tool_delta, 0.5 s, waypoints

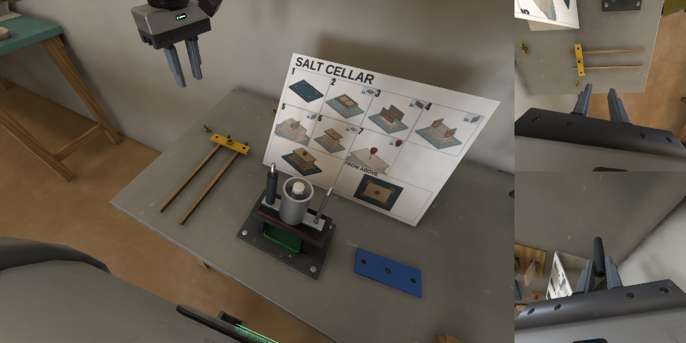R 598 365 273, 34 94 7, -19 0 98, 19. L -137 230 422, 0 100 0, -69 0 -72, 29. Base. Head 20 52. Camera 510, 0 79 62, 100 0 0

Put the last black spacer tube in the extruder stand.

R636507356511502528481 L500500500500500500500 B500500500 E499500
